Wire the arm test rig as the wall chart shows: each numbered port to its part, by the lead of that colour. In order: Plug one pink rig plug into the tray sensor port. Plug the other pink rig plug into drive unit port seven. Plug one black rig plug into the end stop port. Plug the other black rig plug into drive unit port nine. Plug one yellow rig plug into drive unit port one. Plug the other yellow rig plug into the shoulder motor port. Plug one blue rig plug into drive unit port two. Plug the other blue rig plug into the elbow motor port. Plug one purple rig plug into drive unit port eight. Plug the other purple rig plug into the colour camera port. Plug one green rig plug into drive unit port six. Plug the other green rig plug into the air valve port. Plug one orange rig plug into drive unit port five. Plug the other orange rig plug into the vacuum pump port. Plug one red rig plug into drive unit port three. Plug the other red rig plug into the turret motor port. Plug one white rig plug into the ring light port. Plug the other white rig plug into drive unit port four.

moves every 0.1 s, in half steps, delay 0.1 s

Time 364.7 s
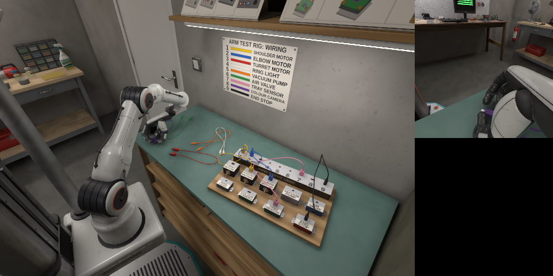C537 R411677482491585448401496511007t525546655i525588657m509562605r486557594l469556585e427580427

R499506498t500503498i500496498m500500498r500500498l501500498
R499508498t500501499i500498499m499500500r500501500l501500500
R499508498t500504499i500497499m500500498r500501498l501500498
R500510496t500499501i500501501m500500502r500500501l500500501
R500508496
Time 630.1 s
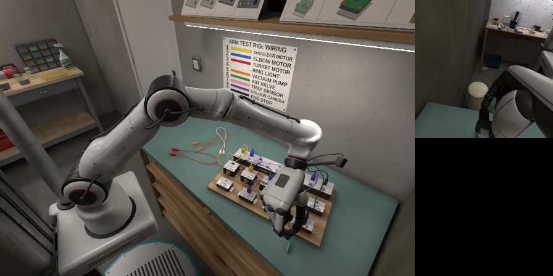C537 R553648329521590462416497446000t524557654i526576656m509562593r486560583l469558575e472551362

R487498514t501506497i501494497m500501498r500501498l500501498 B502491500
R488498511t500502499i500498499m500500496r500501496l500501497 B502492500
R488498508t500499500i500501500m500501496l500501497 B501494500
R492498506m499500500r500500499l501500500 B501496500
R493498504t500499500i500501500m500500503r500499503l501499502 B501497500
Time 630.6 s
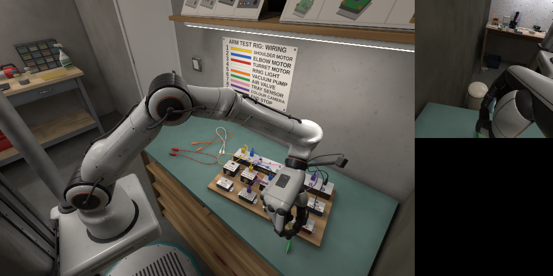C537 R553648329521590462416497446000t524557653i527575656m509563591r486560581l469559574e473549360

Rt500501500i500499500m500499505r500499504l501499504
Rt501504498i501496498m500500503l500499502
Rt501507497i501494497m500501499r500501499l500501499
Rm500501497r500501497l500501497
R498498501t500501500i500499500m500500496r500501496l501501497
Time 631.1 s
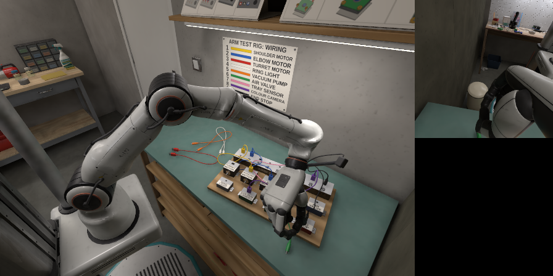C537 R553648329521590462416497446000t524558653i527575655m509563594r486559584l469558576e474549359

Rt500498501i500501501m500500497r499501497
Rm500500501r499500500l501500501
R497498499i500501500m500500503r500499503l500499503
Rt500501499i500499499m500499505r500499504l500499504
Rt501504498i501496497m500499502r500500502l500499502
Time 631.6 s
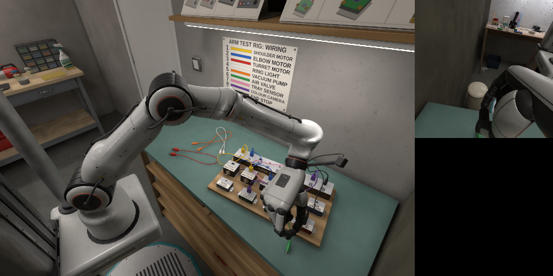C537 R553648329521590462416497446000t524556653i527576656m509563592r486560582l469558575e474549359

Rt501506497i501494496m500500499r500501499l501501499
R498502501502504499500t501504498i501496498m500501499r500500499l501500499
R500508504504510500500t500496500i499505500m500500503r500499503l501500502
R502514508508518503500t500488502i498514502m500501506r500498507l501498505
R502520512511524503500t500486503i498516502m500500507r500500506l500499503
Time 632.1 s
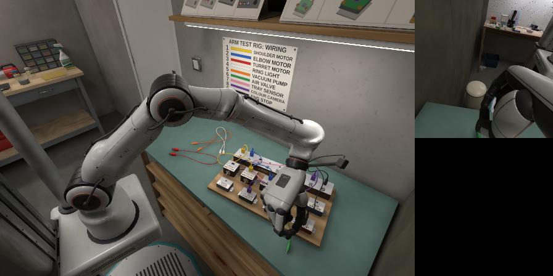C537 R553649329520590462414498449000t525558652i527576655m509563594r486559584l469558576e475550359

R503526514513530502500t500490502m499501505r500501505l500499502
R506532515517536502500i500504500r500500503l500500502
R506536515519540501500i499500500m500499505
R505538518520542503500i500499500m500500502r500499502l501500502
R505534518518540504500t500501500m500499502r500499502l501500502
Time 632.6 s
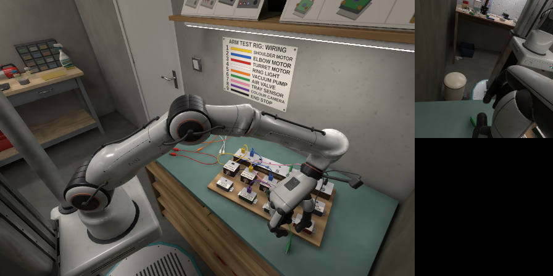C537 R554657334506595470402499478012t524544655i525591657m509563603r486558592l469556582e485563355

R505532513517536502500i500499500m500500501l501500502
R503528510515530499500l500500502
R500520509512524501500
R500514509509518500500
R501510506506512499500
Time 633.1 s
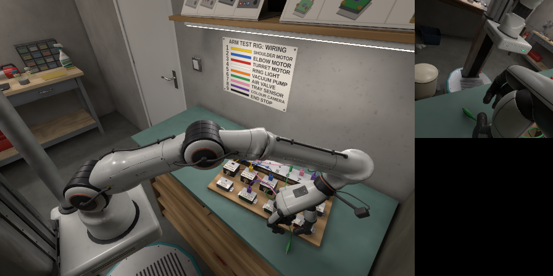C537 R555666338495598483401497510010t524545655i525591657m509562605r486557594l470556584e492577349

R499504503504508500500
R498500501
hold
hold
hold
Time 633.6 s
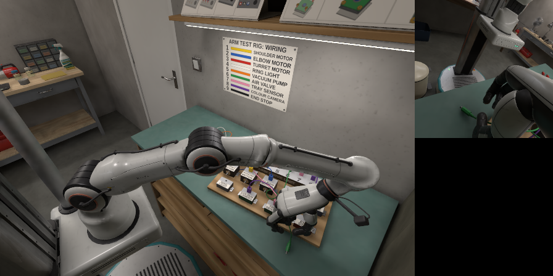C537 R555668339494599487402496517010t524545655i525591657m509562605r486557594l469556584e492580348

R497502495501506497500t500499500i500501500
R497506490501514497500t501505498i501496498m500500498r500500498l501500499
R497510486499522498500t500501500i500499500m500500501r500500499l501499500
R498512483499526498500t500504498i500497498m500500499r500500499l501500499
R499514480501526497500t501510496i502491495m500500497r500500496l500500497
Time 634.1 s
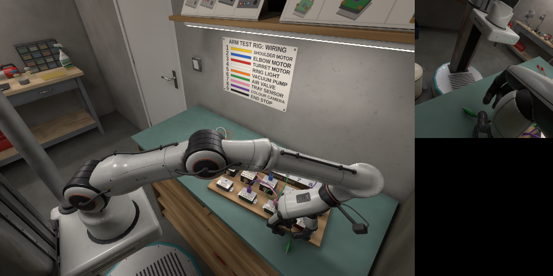C537 R555670337494599487404498529007t525547654i525589656m509562605r486557593l470556584e493580345

R500514482500524496500t500499500i500501500m500500501r500500501l500500501
R499516485500522496500t501504499i501496499m500500499r500500499l500500499
R498518488501518497500t499494503i499505503m500500503r500500503l500500502
R497518490501514497500t500502500i500499500m500500499r500500499l500500499
R497516495501508497500t499496502i499504502m500500502r500500502l500500502
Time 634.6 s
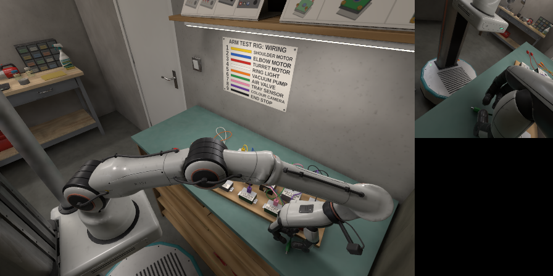C537 R555675333493599488412500548003t525550653i526586655m509562604r486557593l470556583e493582339

R497510499
R498506501
R499502503
hold
hold
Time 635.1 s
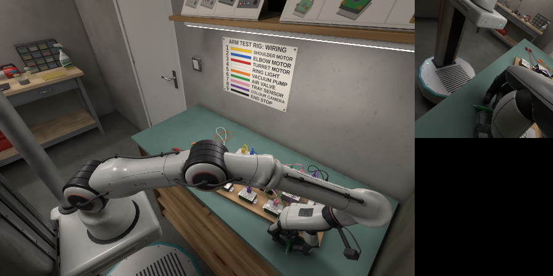C537 R555678333493599488414500550007t524547654i525589657m509562605r486557594l469556585e493583339

hold
R498500501t500506500i500497500
R498502501
hold
R496498502t500502500i500497500
Rt500501500
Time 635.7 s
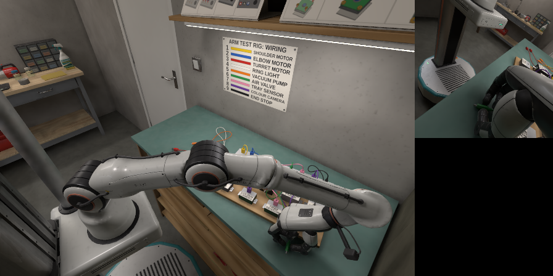C537 R555679333493599488414500550000t525553655i525586657m509562605r486557594l469556585e493584339

Rt500502500i500497500
R498498501t500503500i501497500
Rt500498500i500499500
R498492501t501505496i501494496m500500498r500500498l501500498
R499484503t502513492i502487492m500499495r500500496l501500496
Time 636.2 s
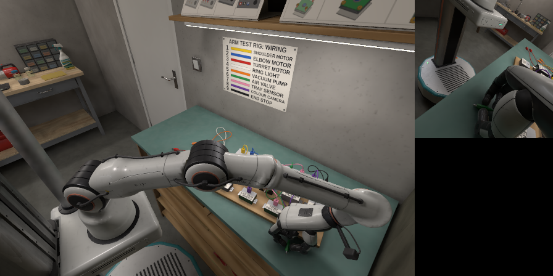C537 R555679333493599488414500550000t524553655i526584657m509562605r486557594l469556585e493583339

R498476505t503520489i504482489r500500496
R499472507m500500495r500500496l501501496
R499470507t502518491i502483491m500500495r500500496l501501496
R501470506i500482491r500500496
R498482505m500500496r499501496l500501497
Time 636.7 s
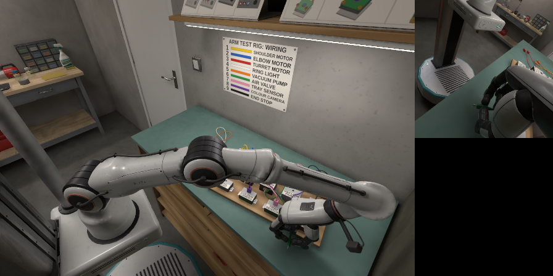C537 R556672334494599488414500550000t525556653i526581655m509561597r486557588l470557579e492581339

R496494502t503518490m500500496r499501496l500501497
hold
Rt503519489m500501496r500501496l500501497
hold
hold
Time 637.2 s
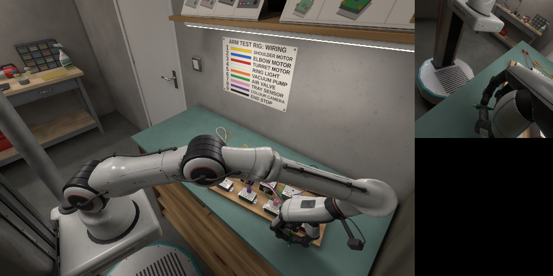C537 R556671334493599488414500550000t525556654i530581656m509562592r486558582l469558574e492580340

R498478501502500499500m500502498r500502498l500501498
R502458504504502495500
R505440506515502490500
R510434511527504483500t503519489r499502499
R519428515537506476500
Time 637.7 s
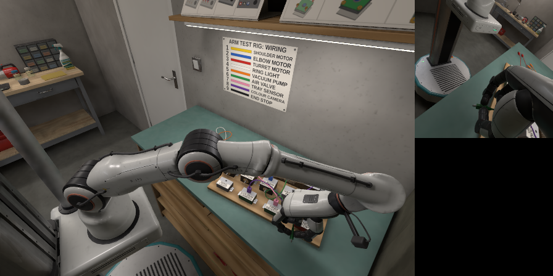C537 R557662336499600497414501551000t525556654i530581656m509564589r486560580l469560572e490575339

R526432520543508471500
R532438526548514466500
R538448534549520463500
R549464547548524462500
R559480557545526461500
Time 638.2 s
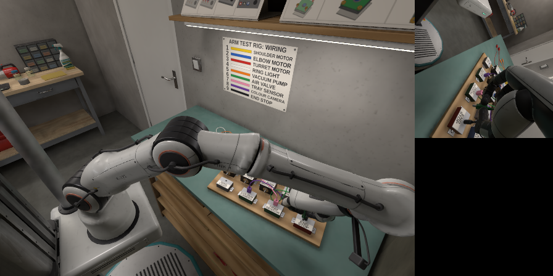C537 R568646346529589534422501563000t525556654i530581656m509564589r486561579l469560572e482561331

R570494565541526463500t504519488
R577502570540522464500
R571514567533516467500
R557524554525512474500
R534538534516508483500
